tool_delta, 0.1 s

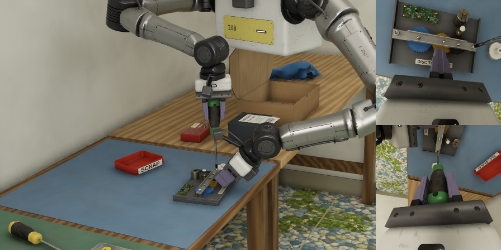R 46 510 1629, 0 100 4, -100 0 0, 33. L 59 673 1551, -67 70 25, 35 0 94, 0. Base. Camera 707, -2 31 95, 100 5 0

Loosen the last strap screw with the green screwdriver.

R499499499496500444467 L495502504500499500501 B500500500
